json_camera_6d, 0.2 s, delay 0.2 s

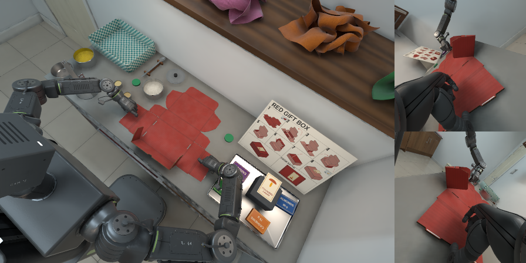R 39 180 978, -20 30 93, -74 -67 6, 31, tips 14 9 91, 13 68 91, 5 36 62, -9 33 56, -18 33 50. L -363 -94 1062, 5 48 88, -86 -42 28, 30, tips 13 -9 91, 13 -68 91, 5 -37 63, -8 -34 56, -18 -33 51. Base. Camera 967, 8 -40 -91
{"right": {"position": [0.039, 0.180, 0.978], "rotation": [-0.643, 0.677, -0.358, -0.739, -0.671, 0.061], "gripper": 0.031, "thumb": [0.014, 0.009, 0.091], "index": [0.013, 0.068, 0.091], "middle": [0.005, 0.036, 0.062], "ring": [-0.009, 0.033, 0.056], "little": [-0.018, 0.033, 0.050]}, "left": {"position": [-0.363, -0.094, 1.062], "rotation": [-0.504, 0.771, -0.389, -0.862, -0.424, 0.278], "gripper": 0.030, "thumb": [0.013, -0.009, 0.091], "index": [0.013, -0.068, 0.091], "middle": [0.005, -0.037, 0.063], "ring": [-0.008, -0.034, 0.056], "little": [-0.018, -0.033, 0.051]}, "base": [0.000, 0.000, 0.000]}

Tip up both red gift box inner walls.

{"right": {"position": [0.032, 0.161, 0.953], "rotation": [-0.642, 0.678, -0.358, -0.740, -0.670, 0.058], "gripper": 0.016, "thumb": [0.012, 0.012, 0.090], "index": [0.013, 0.068, 0.091], "middle": [0.005, 0.037, 0.062], "ring": [-0.009, 0.033, 0.056], "little": [-0.018, 0.033, 0.050]}, "left": {"position": [-0.352, -0.100, 1.032], "rotation": [-0.504, 0.771, -0.389, -0.862, -0.422, 0.281], "gripper": 0.028, "thumb": [0.012, -0.012, 0.090], "index": [0.013, -0.067, 0.091], "middle": [0.005, -0.037, 0.062], "ring": [-0.009, -0.034, 0.056], "little": [-0.018, -0.033, 0.051]}, "base": [0.000, 0.000, 0.000]}
